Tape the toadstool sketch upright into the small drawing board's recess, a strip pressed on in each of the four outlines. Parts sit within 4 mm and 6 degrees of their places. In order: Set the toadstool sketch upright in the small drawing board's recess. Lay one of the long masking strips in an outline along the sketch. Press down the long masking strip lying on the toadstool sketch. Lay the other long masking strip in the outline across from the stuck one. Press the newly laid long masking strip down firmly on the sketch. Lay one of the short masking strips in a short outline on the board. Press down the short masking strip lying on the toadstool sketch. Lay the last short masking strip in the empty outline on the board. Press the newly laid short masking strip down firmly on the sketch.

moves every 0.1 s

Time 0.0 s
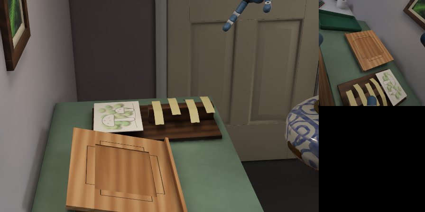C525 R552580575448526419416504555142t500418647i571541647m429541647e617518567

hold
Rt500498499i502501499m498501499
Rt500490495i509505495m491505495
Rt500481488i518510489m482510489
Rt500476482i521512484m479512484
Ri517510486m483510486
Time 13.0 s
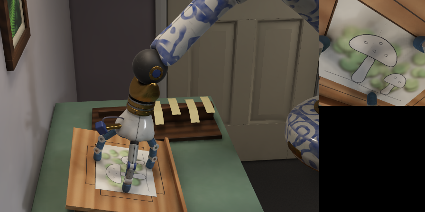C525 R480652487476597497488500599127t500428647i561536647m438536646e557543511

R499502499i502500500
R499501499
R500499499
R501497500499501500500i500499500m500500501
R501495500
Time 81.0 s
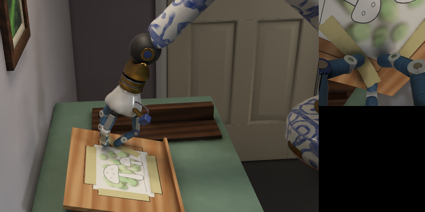C525 R469650515464593495407464489026t500480644i515509644m477513644e555541529

R499497500500504493500t500500501i496498500m501499500
R498496499499507492500t500501500m502499500
R497497499498510491500t500502500i497498500
R497498499497512491500t500501502i504502503m500500502
R498499499498508495500t500501502m504498502
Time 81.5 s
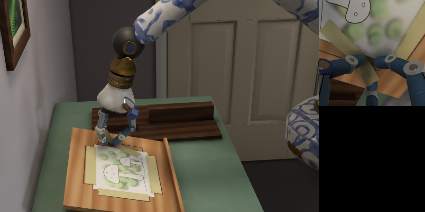C525 R468648515479598497402479504022t500481645i511507644m479512645e551546527

Rt500498501i503502502m501500502
Rt500503499i497498499m503498499
R500500500500502499500t500503500i500500501m502499500
R499500500498506497500i501500500m504498500
R498499500497510496500t500502501i500500501m503498501
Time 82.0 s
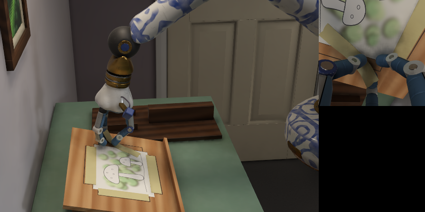C525 R468648515482598496402482510019t500483646i514508647m482510646e550547527

R497499501496513496500m503498500
R497499501496513496500t500503500i498499500m504498500
R498499502496511496500t500503499i497499499m503498499
R499499503497509496500t500501500i499500500m500500501
R500499504498505498500m501499500
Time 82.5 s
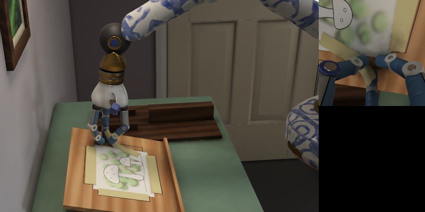C525 R467648515488599493405491531013t500486646i512507646m487508646e548551527

R501500503499502499500
R501500502m502499500
hold
hold
R501499502500498500500
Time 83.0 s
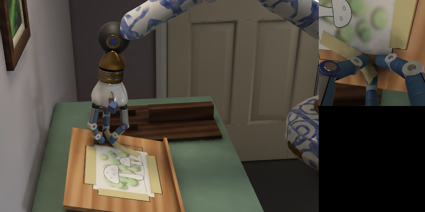C525 R467648516489599492406493534013t500486647i512507647m488507647e547551528

R501498504500497499500t500503500i497498500m503498500
R502498504500497499500t500506500i495497500m505497500
R502498503500499498500
R502497501t500506500i495497500m505497500
R501498500499500499500t500501500i495497500m505497500
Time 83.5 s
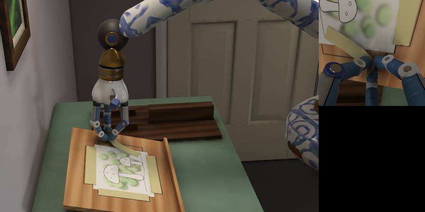C525 R468647518492599492405495531003t500490647i509505648m492505647e547551529

Rt500503498i496497497m503498498
R500499500t500507496i493495495m507495495
hold
Rt500508497i493496496m507496496
hold
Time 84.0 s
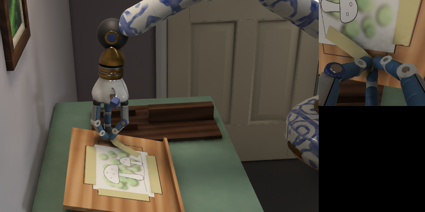C525 R468646518492599491405495531000t500491647i507504647m494504646e547551530

hold
R504496500i493495496
R508492499
R509490498500498500500
R509489498500497500500
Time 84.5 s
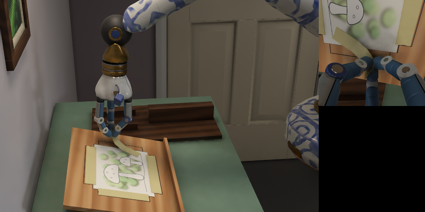C525 R471644517492599491405495530000t500492647i507505647m494504647e550548530

R509488498500496500500
R510488498500494500500
R511489498501492500500
R511488498501491500500
R513488496501491501500
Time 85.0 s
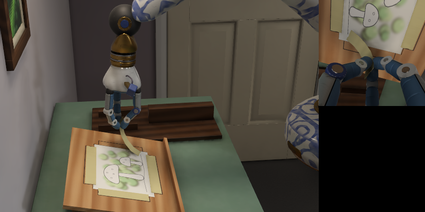C525 R476637516493599491402494518000t500492647i507505647m494504647e555541530

R515490496501491501500
R512492498501494500500
R507493500502496499500
R509493501504494499500
R515491502505492500500
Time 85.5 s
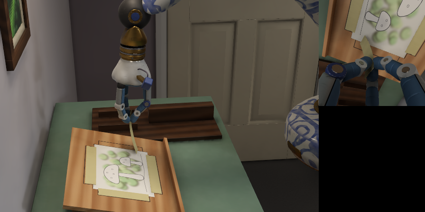C525 R482633515493600494400493505000t500492647i507505647m494504647e560535530

R521494504505491500500
R523498504504492499500
R519503503502493499500
R511507503501494500500
R498509502501496500500
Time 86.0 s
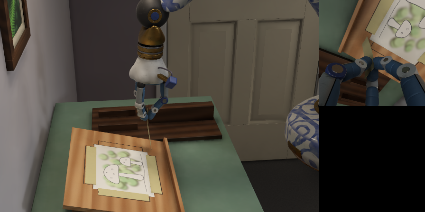C525 R492632517493600498401493491000t500492647i507505647m494504647e566530530

R487508499
R481506498
R480502498
R484500498
R490500499
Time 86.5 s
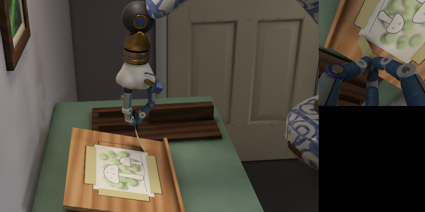C525 R484635517494600499401494488000t500492647i507505647m494504647e560536529

hold
hold
R500499500
R500499500500499500500
hold
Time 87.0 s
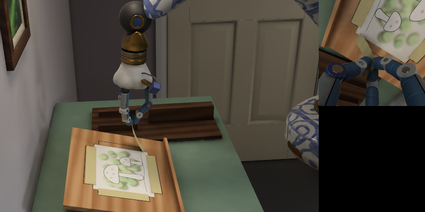C525 R483635517493600499401493488000t500492647i507505647m494504647e559537529

hold
R499500500
R497501500499500501500
R491505499499500504500
R485509498499500508500
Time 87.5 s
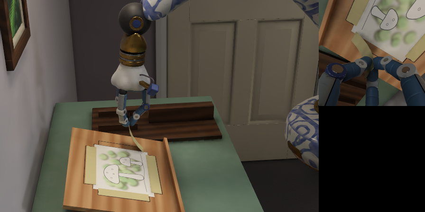C525 R480637516489599498401489488000t500492647i507505647m494504647e558537529

R486511498499500509500
R490511499499500508500
R491511499499500508500
R491512498499500509500
R492512499499500510500
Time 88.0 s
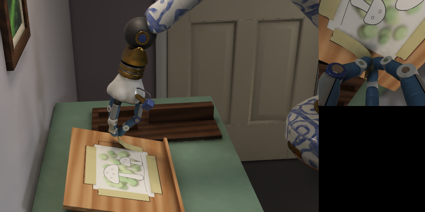C525 R473643515474596496404473488000t500492647i506505647m494504647e557538529

R493511499499500509500
R496507499499500505500
R498503499499500502500
hold
hold
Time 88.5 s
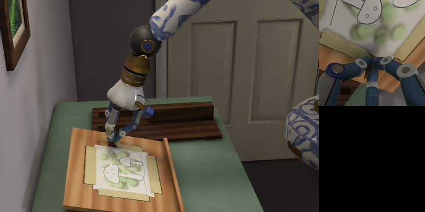C525 R471646515467594495406467489000t500492647i506505647m494504647e557539529

R497504499500500503500
R494508499500500506500
R494508499499500505500
R495506499
R495507499t500506497m507494495
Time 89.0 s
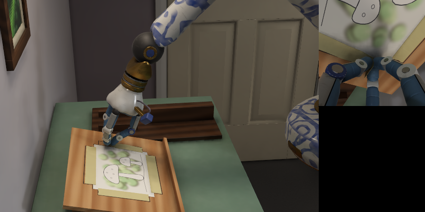C525 R469649515462592494408461489000t500493647i506506647m494505647e556540529

R496507499t500504498i495495496m505495496
R497505499t500501500i498498499m502498499
Rt500499501i501500500m499500500
Rt500498501i501500500m499500500
Rt500497501i502500500m498501500
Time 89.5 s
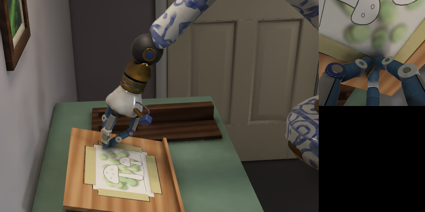C525 R469650515462592494409461489002t500493646i508507648m493507647e555541528

Rt500496501i502500500m497501500
Rt500492501i505502500m494502500
Rt500484501i511504499m487505500
Rt500479501i513505498m482507499
Rt500477502i509504499m481507500
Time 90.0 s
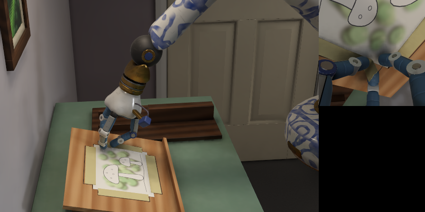C525 R468650514461592494409461489015t500487643i516510646m489509645e555541528

Rt500478503i504502500m482506500
Rt500479505m483505502
Rt500492504i498498499m495500502
Rt500502502i494496497m504496500
Rt500504502m511494498
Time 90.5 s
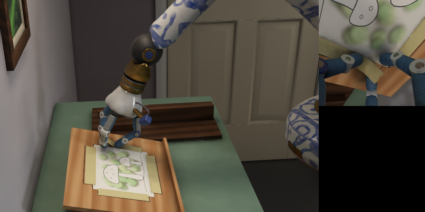C525 R469650514462592494408461489027t500478643i517510645m480511645e555541528

hold
Ri498499500
hold
Rm501500500
hold
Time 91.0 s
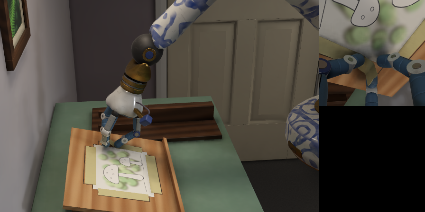C525 R469650514462592494408462489020t500479644i514508644m485508643e555541528

hold
R498503502t500499501i501501500m499501501
R498503502501499501500t500493502i508504501m493504502
R498503501502495501500t500487503i514508503m486508503
R498503501503491501500t500485503i515509502m485509502
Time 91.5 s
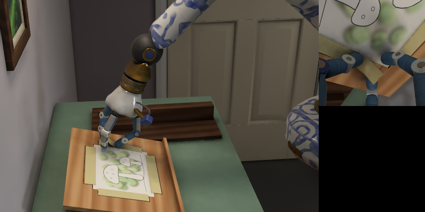C525 R469649514462592494409461484035t500477644i523513646m477513646e555541529

R499503501503489501500t500484503
R500503500503489501500t500483503
R499503499503491500500t500482504
R499503499502492500500t500482504
R499503499501494500500t500482504
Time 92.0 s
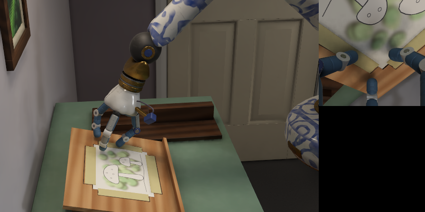C525 R468649513462592491413461469052t500469644i531518646m469518646e555541532

R499504499501495500500t500482504
R499505499501496500500
R500506500501496500500t500484503
R501506500t500484503
hold
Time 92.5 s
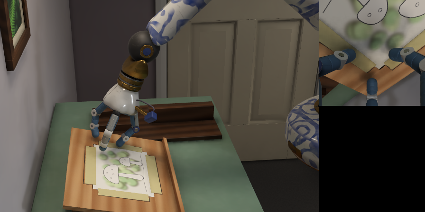C525 R468648513462592490416462462055t500465646i531518646m469518646e555541533

Rt500484503
Rt500484503
R501506501t500483503
R500501502500502500500
R498496503499505500500
R489492503497510500500t500488501
R481489503496514500500t500501500
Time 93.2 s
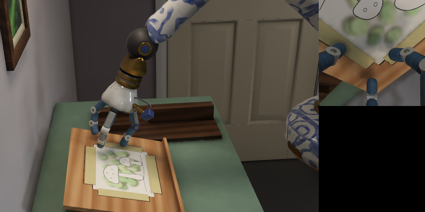C525 R467647513463592491414462467065t500450649i531518646m469518646e555541532

R479494502496515500500t500512498
R481500502497514500500t500514498
R487505501498509500500
R495508500
R507508502t500502500
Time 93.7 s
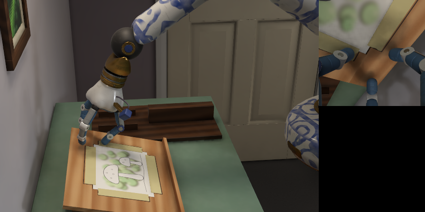C525 R458646514462592494408461489056t500464646i531518646m469518646e551546529

R516509502
R521509502
R522508502t500493502
R521508503t500491502
R521508503t500490502
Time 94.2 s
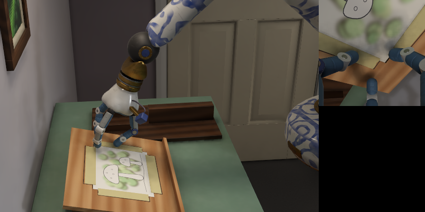C525 R466648515461592494409461489051t500470645i531518646m469518646e555541529

R522509502t500489503
R522509502t500489503
R522509502t500488503
R520509502t500488503
R513507501t500487503
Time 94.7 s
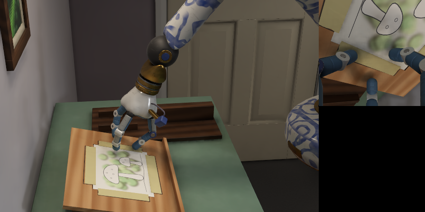C525 R477651516461592494409461489053t500468645i531518646m469518646e560536529

Rt500486503
hold
Rt500486503
Rt500486503
R502502500t500486503
R504498500t500483502i502501500m497501500
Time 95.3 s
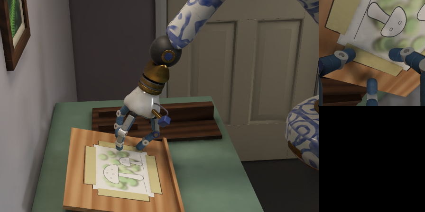C525 R480651517462592495408461489056t500463647i531518646m469518646e560535529

R507490501500500501500t500479500i507504500m493504500
R509479501500500502500t500483498i510506500m490506500
R514470502500500503500t500499498
R518465502500500503500t500507499
R522462502500500504500t500509500
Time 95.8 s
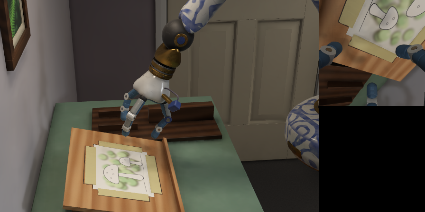C525 R485641517459591495410458490082t500445646i540523646m460523646e571526530

R524462502499500505500
R522466503499500504500m499500500
R519470503500500503500
R513479502500500502500
R508488501500500501500
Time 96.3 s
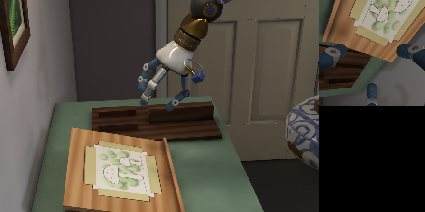C525 R496621519451587494414451490079t500452647i541524646m459524646e590516532

R503495500
hold
R500500500
hold
hold
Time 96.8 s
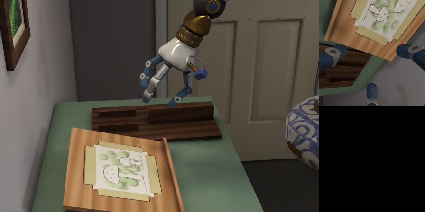C525 R497620519451587494414451490079t500452647i541524646m459524646e592516532

hold
hold
hold
hold
hold
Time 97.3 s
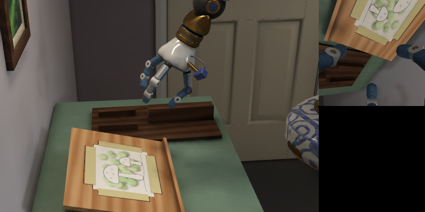C525 R497620519451587494414451490079t500452647i541524646m459524646e592516532

done
